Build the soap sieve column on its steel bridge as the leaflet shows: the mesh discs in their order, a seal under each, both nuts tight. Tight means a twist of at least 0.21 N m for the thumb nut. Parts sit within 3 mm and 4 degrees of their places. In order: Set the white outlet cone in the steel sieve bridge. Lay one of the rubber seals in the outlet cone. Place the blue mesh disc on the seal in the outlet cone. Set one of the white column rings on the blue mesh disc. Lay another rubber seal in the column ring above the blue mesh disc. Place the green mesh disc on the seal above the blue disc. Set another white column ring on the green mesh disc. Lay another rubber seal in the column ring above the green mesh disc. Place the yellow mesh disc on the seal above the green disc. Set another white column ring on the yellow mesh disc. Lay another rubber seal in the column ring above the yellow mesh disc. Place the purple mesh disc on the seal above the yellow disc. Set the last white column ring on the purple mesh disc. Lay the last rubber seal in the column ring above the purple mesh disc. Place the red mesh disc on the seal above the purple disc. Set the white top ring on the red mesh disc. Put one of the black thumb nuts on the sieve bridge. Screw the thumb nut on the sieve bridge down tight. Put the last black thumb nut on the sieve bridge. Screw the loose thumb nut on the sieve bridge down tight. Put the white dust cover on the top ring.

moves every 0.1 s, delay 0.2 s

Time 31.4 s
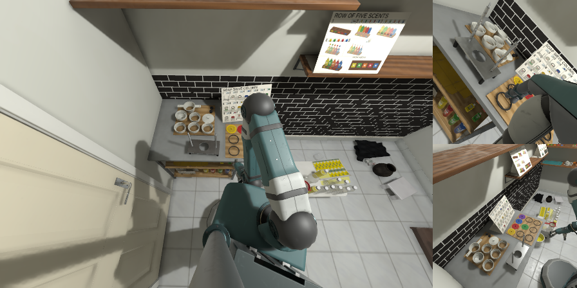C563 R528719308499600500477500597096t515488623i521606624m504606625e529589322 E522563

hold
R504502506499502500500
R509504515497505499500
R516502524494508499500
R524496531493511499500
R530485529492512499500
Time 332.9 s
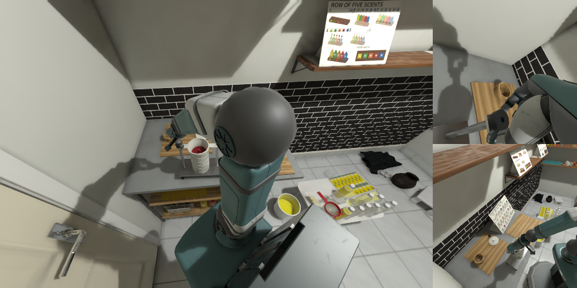C549 R450635365510599511429500570022t515521625i515573626m507544574e508533281 E461549

R499500499503494497500
R500500499502497499500
R500500500
hold
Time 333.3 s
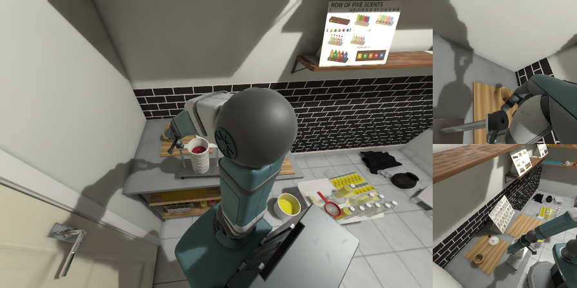C549 R450635365514597518421500561022t515521625i515573626m507544574e509533281 E461549

Rt500503500i500497500
Rt500506500i500495500
Ri500494500
Rt500505500i500494500
Rt500500499i500494500
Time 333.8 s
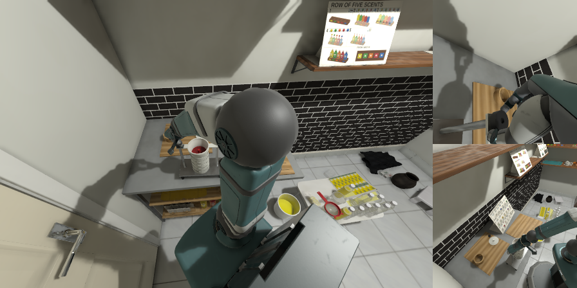C549 R450635365514597519421500561018t515524625i515570626m507544574e509533281 E461549

Rt500507498i500494498
Rt501514496i502488496m500500497
Rt502522494i503482494
Ri503482494m500500497
R500499500498504501500m500500497
R500499501495508504500m500500497
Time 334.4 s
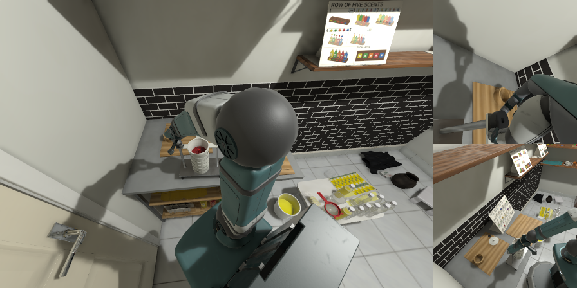C549 R450635365514597519421500561014t515526624i516566625m507544572e509533281 E461549

R500499501494511505500m500500497
R501499501494511506500m500500497
R501499502495511506500
R501499502495512506500t505520494m500500497
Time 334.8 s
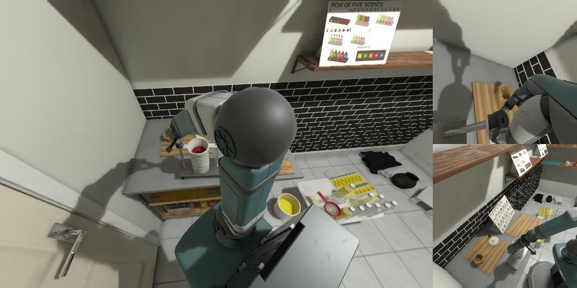C549 R450635364511599512427500569014t514526624i516566625m507544568e508533281 E461549

R502499502495512506500
R502499502495511506500t508520494m500500497
R502499501496511506500
R503499502496512507500
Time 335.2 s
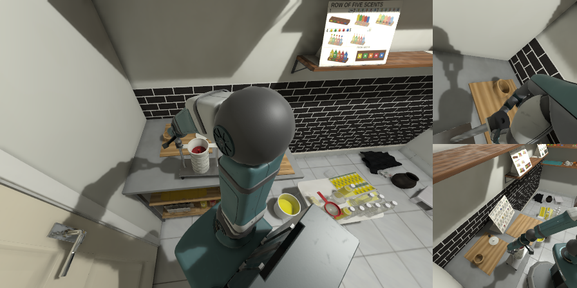C549 R450635365503600503440500580014t511526624i516566625m507544565e508533282 E461549

R503499502496512507500t511520495m500501499
R503499502496512507500
R504499502497512507500t514520495
R504499501497512507500
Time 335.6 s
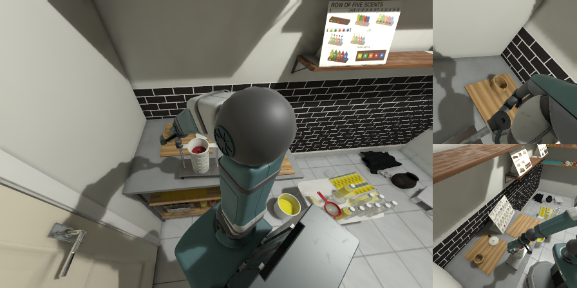C549 R449635365493600497454500589013t508527624i517566625m507544563e508533281 E461549

R503500501498508505500t516521495
R503500501499504502500
hold
Rt517521494
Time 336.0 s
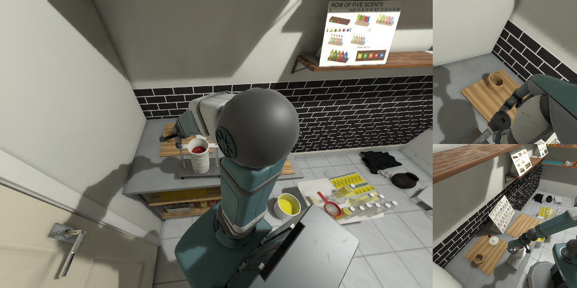C549 R449635365483598494468500595014t508527624i517566625m507545563e509533281 E461549

Rt512519495i501484495
Rt508508498i500493498
Rt500499500i500501500
Rt500497500i500503500
Rt500495500i500504500
Rt503490500i499509500m500499504
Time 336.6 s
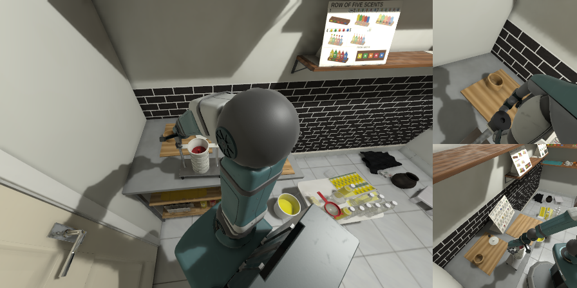C549 R450635365483598494468500595015t507526623i517567625m507545563e509533281 E461549

Rt506492500i499509500m500498507
Rt506495501i498505500m500499509
Rt505499501
Rm500501505
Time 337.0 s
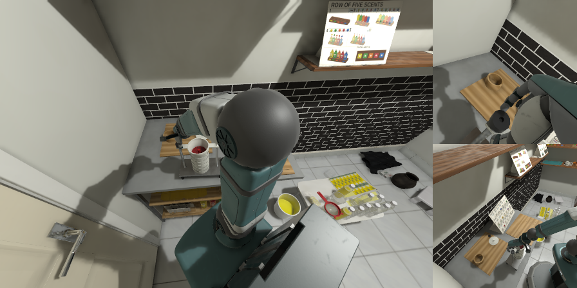C549 R450635365483598494469500595027t510518624i517575625m507544566e509533281 E461549

hold
hold
R500493500500499500500
R500487500501498499500
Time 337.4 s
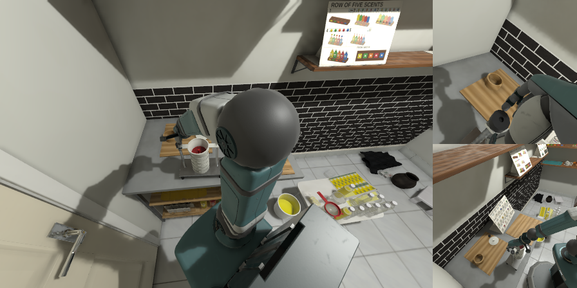C549 R450635365483598494469500595028t514517625i515576625m507544573e509533281 E461549

R500487500501495497500
R499490500502492495500
R498492500502491494500
R499493500502492495500
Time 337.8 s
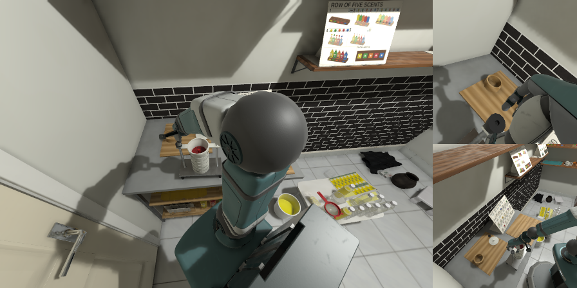C549 R450631365485599495466500594028t515517625i515576625m507544574e510532279 E461549

R499494500502494496500
R499496500501495497500
hold
hold
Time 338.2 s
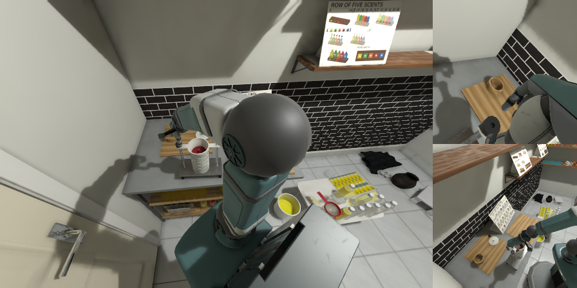C549 R450628365493600497455500589028t515517625i515576625m507544574e511532278 E461549

hold
R502493505500501500500
R504487512500502500500
R507495526500504500500
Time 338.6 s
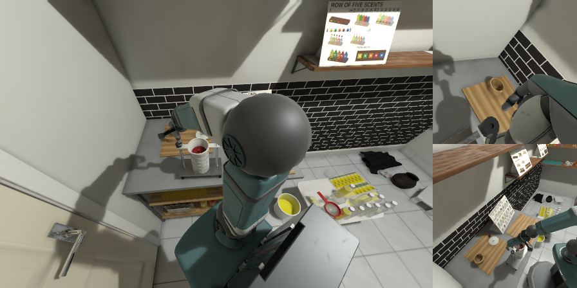C549 R450628365495600497453500588028t515517625i515576625m507544574e511532278 E461549

R510509538500506499500
R510519545500506499500
R511524546501506499500
R512526546501506500500
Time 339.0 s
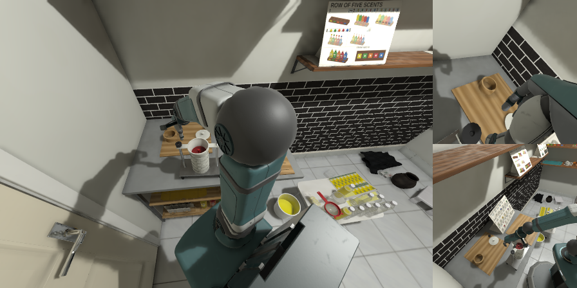C549 R452626375495600497459501591028t515517625i515576625m507544574e508533284 E461549

R511527546501505500500
R511528546501505499500
R511528546501504499500
R511528546502504500500
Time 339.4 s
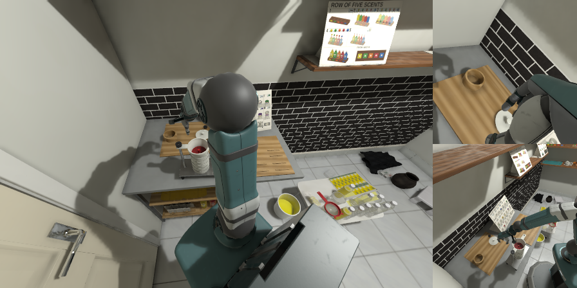C549 R456637395496600497466501594028t515517625i515576625m507544574e501537302 E461549

R511528546502504500500
R512528546501504499500
R512528546501503499500
R511528545502503500500
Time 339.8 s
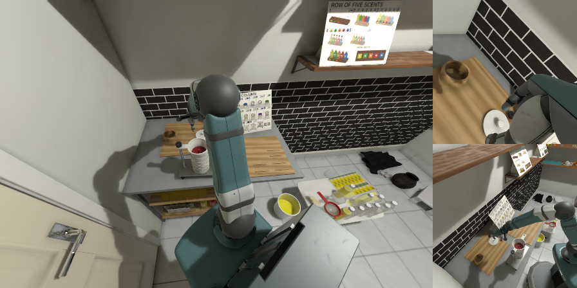C549 R460649414497600498472501596028t515517625i515576625m507544574e496545320 E461549

R511528545502503500500
R511527545501503499500
R511528546501502499500
R511528546502502499500
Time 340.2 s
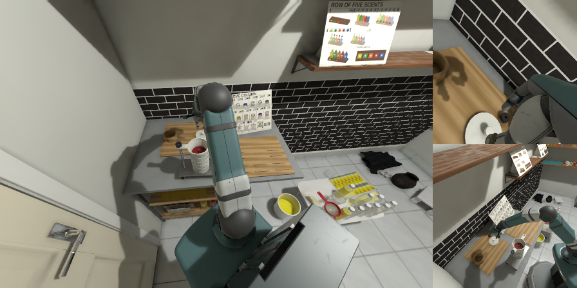C549 R465662434498600499477501597028t515517625i515576625m507544574e495559337 E461549

R510527544502502500500
R510525540501502500500
R508522535501502500500
R506517527
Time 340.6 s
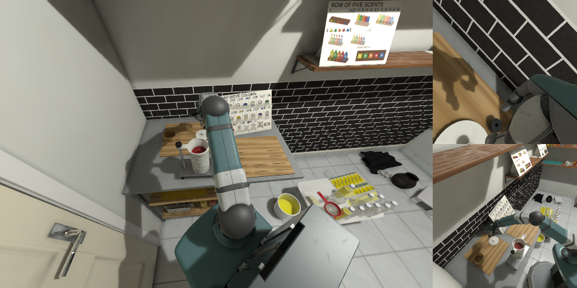C549 R469673453500600499480501598028t515517625i515576625m507544574e495577351 E461549

R505511519
R503505511
R501501504501500500500
hold
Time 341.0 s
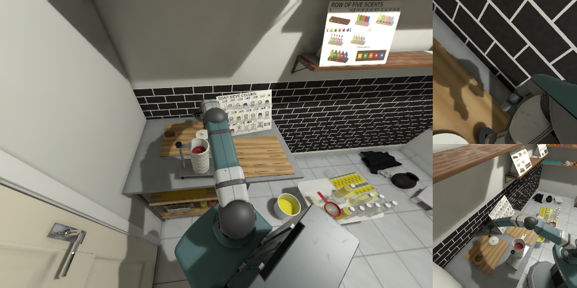C549 R472681465500600499482501598028t515517625i515576625m507544574e496593358 E461549

hold
R500500500
hold
B494500500
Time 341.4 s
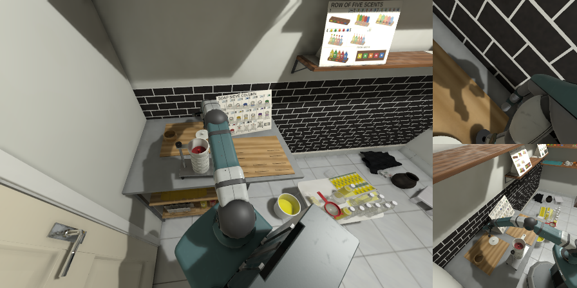C549 R472681466500600500482500598028t515517625i515576625m507544574e496594358 E461549

B487500500
B486500500
hold
hold
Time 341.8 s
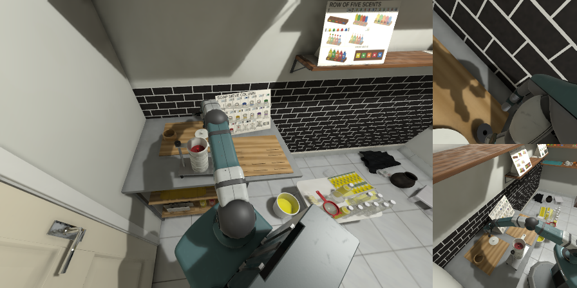C549 R472681466500600500482500598028t515517625i515576625m507544574e495594359 E461549

hold
hold
hold
hold
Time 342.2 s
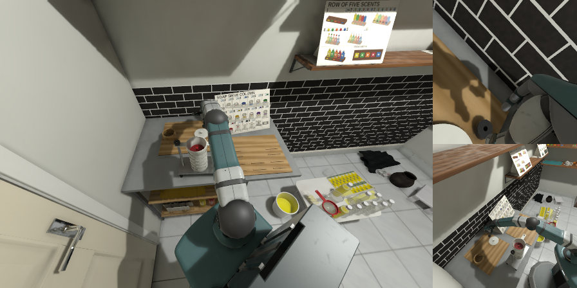C549 R472682466500600500482500598028t515517625i515576625m507544574e496594358 E461549

R499500500501498498500
R500500500501495497500
R500500500501494496500
R499501499502493495500
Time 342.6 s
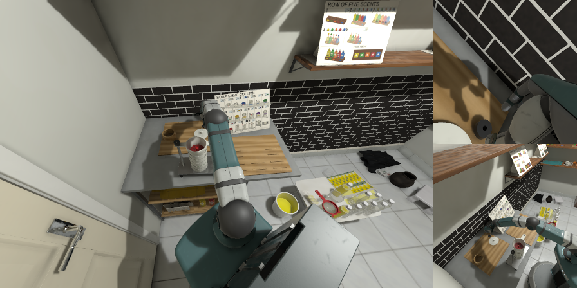C549 R472681466501600501480499598028t515517625i515576625m507544574e496594358 E461549

R499501499502493495500
R499500499502494496500
R499501500502494496500
R499502500502493495500
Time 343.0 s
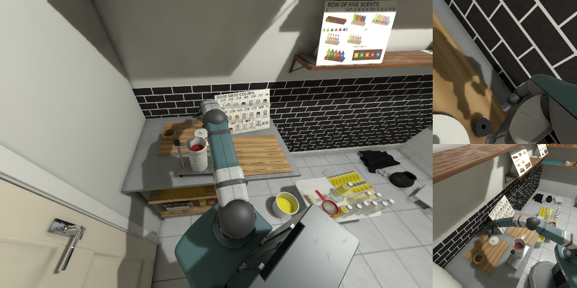C549 R472682466508600504470499595028t515517625i515576625m507544574e495594358 E461549

R499502500502493495500
R500502499502494496500
R500502499502494496500
R499503500502494495500
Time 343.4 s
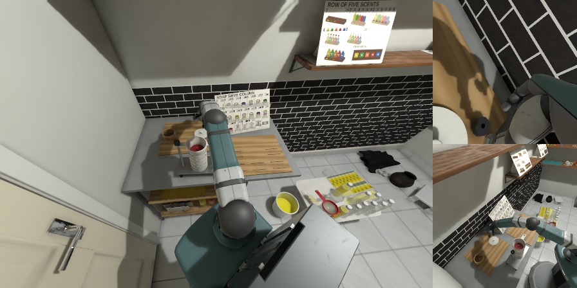C549 R472682466515599508460498592028t515517625i515576625m507544574e495594358 E461549

R499504500502494495500
R499505499502494495500
R499507499502494495500
R499509499502494495500
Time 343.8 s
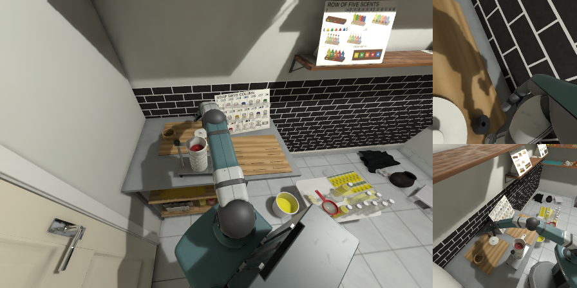C549 R472684466520597513452499588028t515517625i515576625m507544574e495594358 E461549

R499514500502495496500
R500518500501496497500
R500519500
R500517500
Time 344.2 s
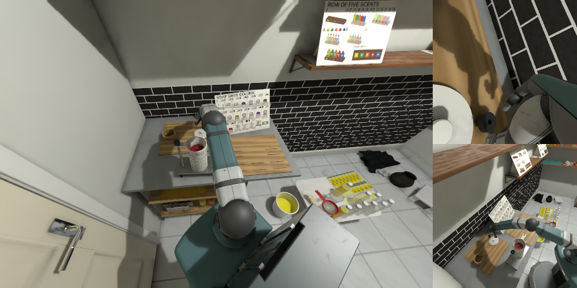C549 R472689466525595517445500583028t515517625i515576625m507544574e494596358 E461549

R499510500
hold
hold
hold
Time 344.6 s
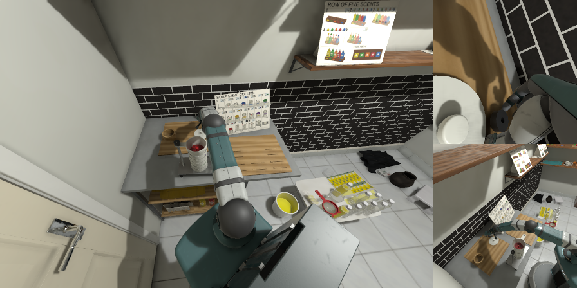C549 R472695466526595517444500583028t515517625i515576625m507544574e494601359 E461549

Rt501506500i500495500
hold
hold
Rt500505500i500495500
Rt500505500i500495500
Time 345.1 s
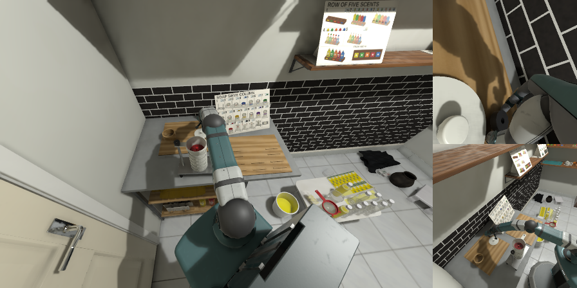C549 R472695466526595517444500583022t515521625i515572625m507544574e494601359 E461549

Rt500505500
Rt500502500i500495500
Rt500504499i500496499
Rt500509498i501492498m500500498
Rt501513497i502489497m500500497
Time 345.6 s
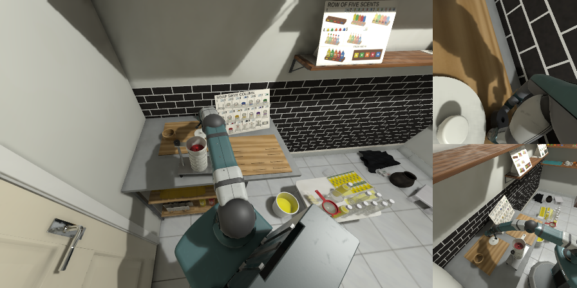C549 R472694466526595517444500583016t515525625i515568626m507544574e494601359 E461549

hold
Rt501513497i501488497m500500497
Ri501488497m500500497
Rm500500497
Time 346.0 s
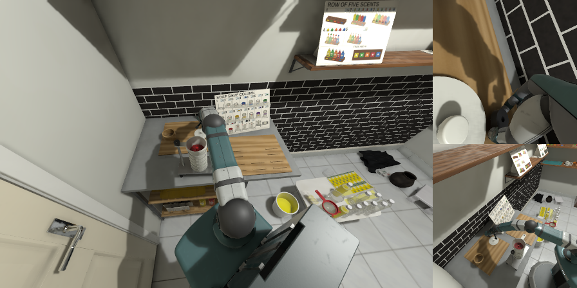C549 R472695466526595517444500583015t515526625i516568625m507544571e494601359 E461549

hold
R501494499m500500497
R501483499
R502472493
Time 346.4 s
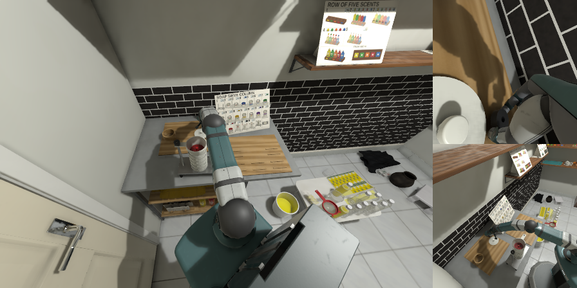C549 R472694466526595517444500583015t515526625i515567625m507544568e494601359 E461549

R504466481m500500497
R507463470
R509465462
R511467458m500501498
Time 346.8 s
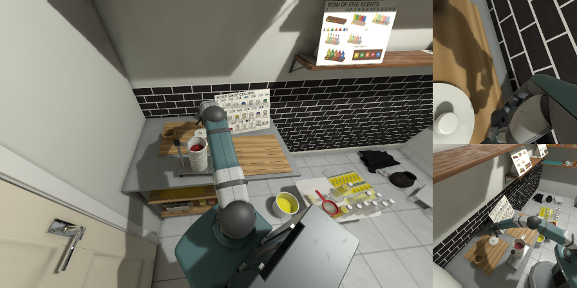C549 R473682460526595518444500583015t515526625i515567625m507544565e494589356 E461549

R511468456
R511469455
R511470454
R511470454
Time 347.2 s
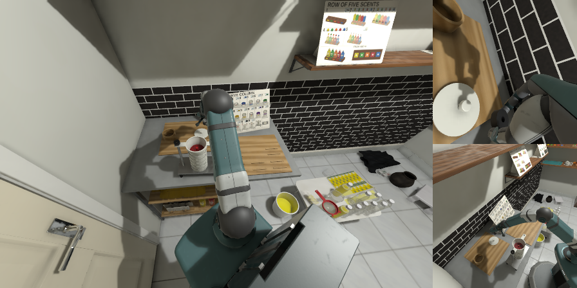C549 R477668442526595518444499583015t515526625i515567625m507545562e497566344 E461549

R511470455499501500500
R512470455
R512469455
R512469455
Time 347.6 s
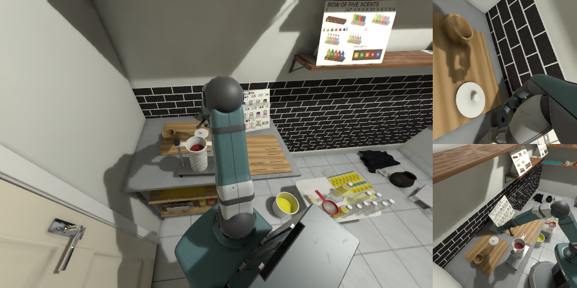C549 R482655422525595518444499583015t515526625i515567625m507545562e501549327 E461549

R511470455
R511470455
R512469455
R512470455499501500500
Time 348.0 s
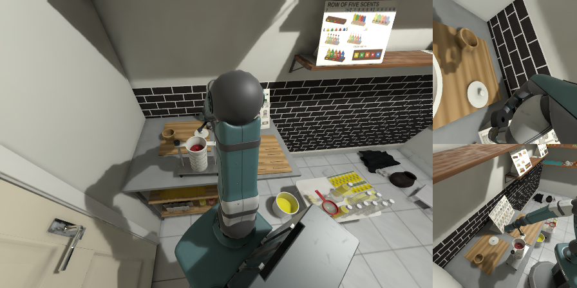C549 R486641403526595518444499583015t515526625i515567625m507545562e505537306 E461549

R512471455
R512474456
R511480459
R508490467
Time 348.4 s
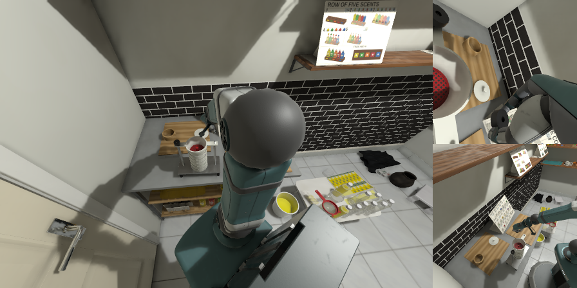C549 R491629383526595518445499583015t515526625i515567625m507545562e510533280 E461549

R505503480
R503508491
R502505497499501500500
hold
